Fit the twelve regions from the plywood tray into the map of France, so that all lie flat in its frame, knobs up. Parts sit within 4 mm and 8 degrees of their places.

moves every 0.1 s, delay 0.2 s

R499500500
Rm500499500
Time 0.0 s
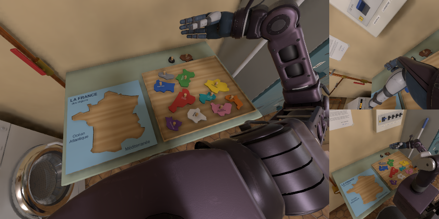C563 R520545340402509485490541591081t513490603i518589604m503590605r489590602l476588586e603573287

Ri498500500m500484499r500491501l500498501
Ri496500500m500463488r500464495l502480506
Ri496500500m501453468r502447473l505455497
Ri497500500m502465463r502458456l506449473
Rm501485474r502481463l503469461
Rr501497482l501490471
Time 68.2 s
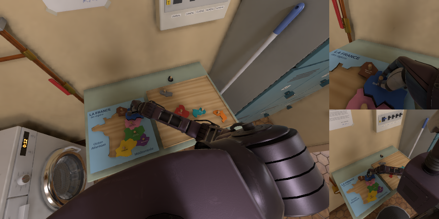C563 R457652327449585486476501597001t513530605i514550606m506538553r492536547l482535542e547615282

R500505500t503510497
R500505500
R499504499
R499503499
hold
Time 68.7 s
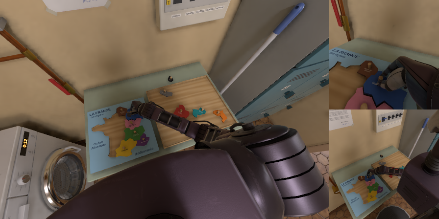C563 R457654327450585487477501597001t514530605i514549606m506538553r492536547l482535542e546616281

hold
hold
R500500500500499500500e503498506
R500500500500498500500e504497507
R500500500499498500500
Rt501508498i501493498
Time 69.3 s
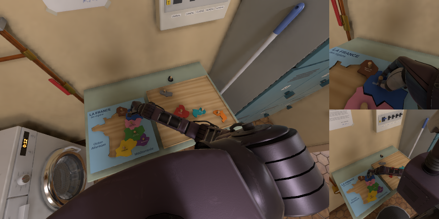C563 R457655328450585486476501597001t514530605i514549606m506538553r492536547l482535542e547615282

R500500499500499500500t500503499i500497499
Rt500499500i500501500
Rt500497500i500503500
Rt500495500i500505500
Rt500495499i499505499m500499504r500500503l500499503
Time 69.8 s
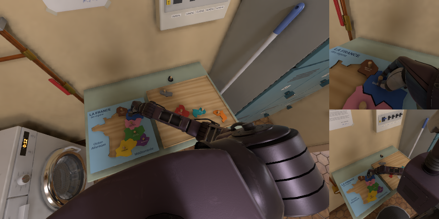C563 R458655327450585485474502597002t514529605i514550606m506538553r492536547l482535542e548615283

Rt499497500i499502500m500499506r500499503l500499502
Rt499499500i499500500m500499507r500498506l501498505
R499499499t499497500i499502500m500500505r500499503l500499502
R499494499m500500503r500500503l501498503
R500487501r500500502l501499502
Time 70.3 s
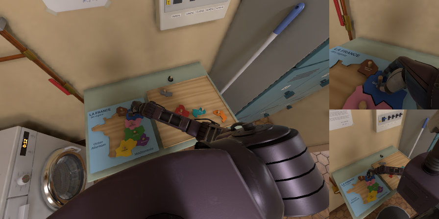C563 R458655327450585485474502597009t513524605i513555606m506536558r492535551l482534545e548615283

R505478506501502499500m500500501
R512473513501504499500r500500502l500500501
R524480526501508497500
R536491537501512496500r500500501l500500501
R542498543502514495500
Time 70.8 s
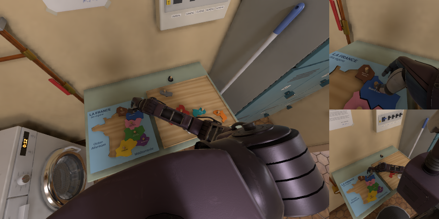C563 R462645332450586488478501598013t513521605i513557605m506536562r492534555l482532549e551613286

R544500545502515495500l500501501e516491511
R543500545501515496500e515490512
R544500545500515498500e513490511
R544499545501515499500e511490510
R544499545501515499500
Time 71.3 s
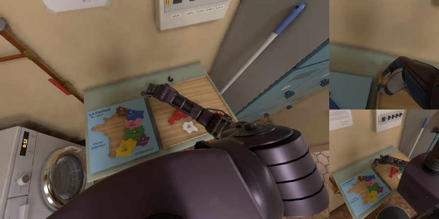C563 R483644353455589501502500600013t513521605i513557605m506536562r492534555l482533550e558609290

R544499546500515500500
R542500544500514500500
R538501539501513500500
R532504532501511499500
R524507523500508499500
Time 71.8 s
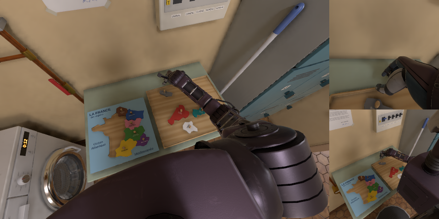C563 R509645380458590513530501595013t513521605i513557605m506536562r492534555l482533550e561603298

R515508515501506499500
R508509508
R503507503
R500505500500501500500
hold
